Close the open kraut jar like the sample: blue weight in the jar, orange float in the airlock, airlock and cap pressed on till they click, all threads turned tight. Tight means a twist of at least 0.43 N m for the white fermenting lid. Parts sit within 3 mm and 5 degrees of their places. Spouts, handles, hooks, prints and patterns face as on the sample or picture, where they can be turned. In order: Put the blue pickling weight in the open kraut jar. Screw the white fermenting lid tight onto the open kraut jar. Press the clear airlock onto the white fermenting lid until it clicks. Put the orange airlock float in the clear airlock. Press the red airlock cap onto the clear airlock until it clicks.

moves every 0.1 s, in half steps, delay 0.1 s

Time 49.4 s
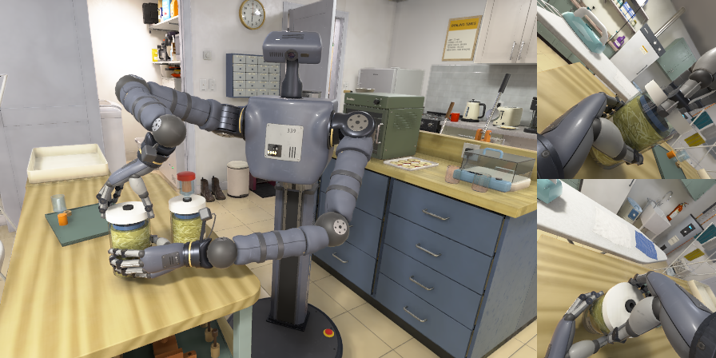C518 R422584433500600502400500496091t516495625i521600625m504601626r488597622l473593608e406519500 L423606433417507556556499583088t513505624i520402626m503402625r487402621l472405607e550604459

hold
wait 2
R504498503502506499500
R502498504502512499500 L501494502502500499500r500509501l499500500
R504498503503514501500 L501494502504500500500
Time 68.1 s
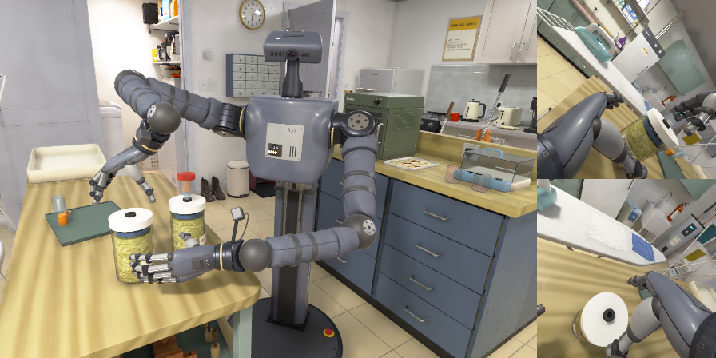C518 R416578440500600498400500493096t515480619i521608623m504612623r487612619l472608600e400516511 L444599420418506558557498582096t515520618i521386620m503386621r487385617l471388597e567602452

R401510584500484500500t500501500e449536625
R404516582500484500500 L500500500
R406518581500484500500l500499500
R406518581501484502500
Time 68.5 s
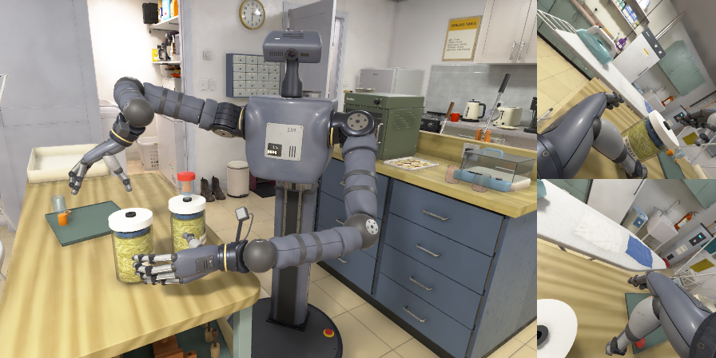C518 R395579457501600499402501481096t515482620i521610623m504612623r487613619l471611598e389523537 L446599419419507558558498582096t515520618i521386620m503386621r487385617l471388597e568601452

R406518581501486502500
R405516579500486500500
R403516580500484500500
R404516582501484502500
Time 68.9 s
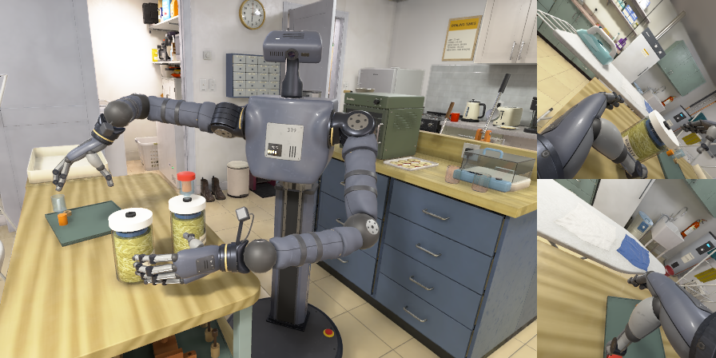C518 R375582474501600499405501470096t515482620i521610623m504613622r487613619l472610598e387538562 L446599419419506558558498582096t515520618i521386620m503386621r487385617l471388597e568601452

R406518581501484502500l500500501e528570575
R406518581503484501500
R405518579501484502500
R406522581501484502500
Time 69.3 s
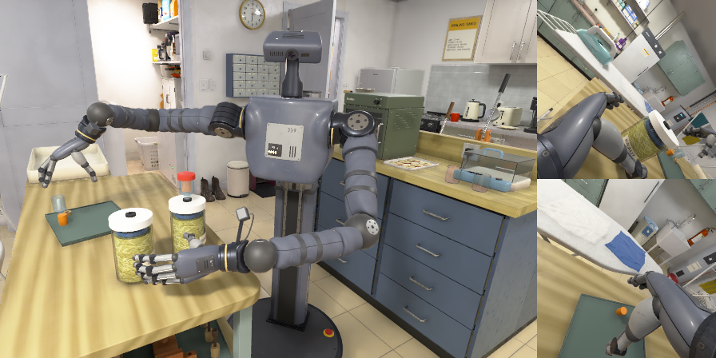C518 R355586491501600500409501459096t515482620i521610623m504613622r487613619l471610598e392553580 L446599419419506558558498582096t515520618i521386620m503386621r487385617l471388597e568601452

R411528579500484500500e523536533
R425540565501486502500l500500499e518528523
R443550548501488502500e511518514
R467548527501490502500l500501499e507508510
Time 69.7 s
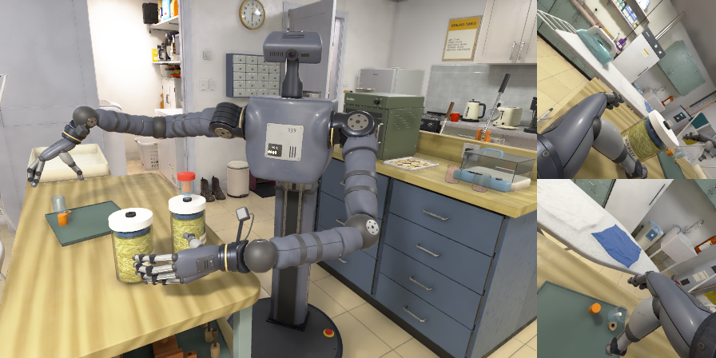C518 R334594508501600500415501448096t515482620i521610623m504613622r487613619l472609599e398561588 L446598419419507558558498582096t515520618i521386620m503386621r487385617l471388597e568601452

R486536511e505508506
R497518504
hold
R502500499500500500500
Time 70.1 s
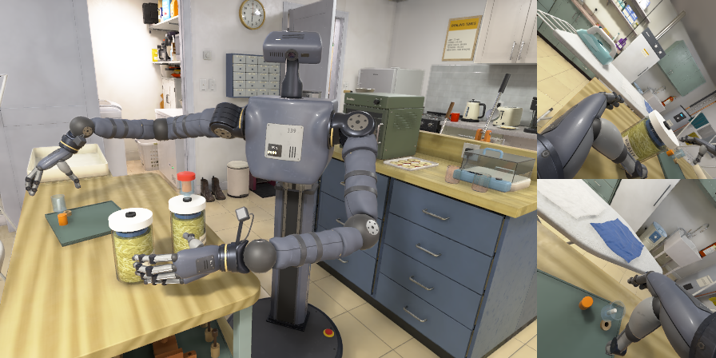C518 R331600511500600500416500445096t515482620i521610622m504613622r487613619l472607600e398562589 L446599419419506558558498582096t515520618i521386620m503386621r487385617l471388597e568602452

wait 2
Ri500502499m501500500r500498500
Rt500502501i501499500m501498500r500477502l500495502
Rt500504503i502497501m502496502r501444490l503463507
Rt500506503i503497501m502495502r502433460l506436487
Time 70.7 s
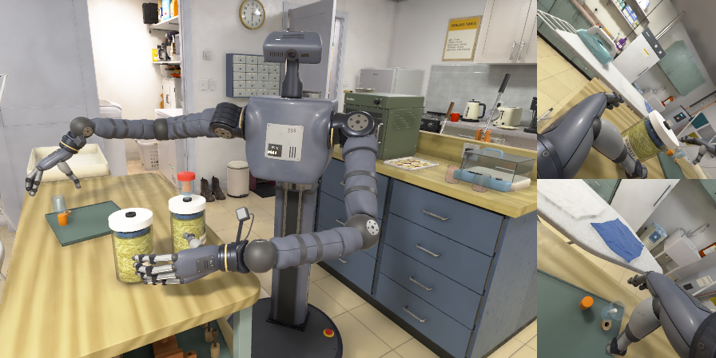C518 R331600511500600500416500445096t515482620i521609623m504612622r487607619l472606601e398562589 L446599419419506558558498582096t515520618i521386620m503386621r487385617l471388597e568602452

Rt500504502i502500500m502496502r502454450l506440459
Rr501482460l502470455
Rl501494473
Rr501500494l500501491
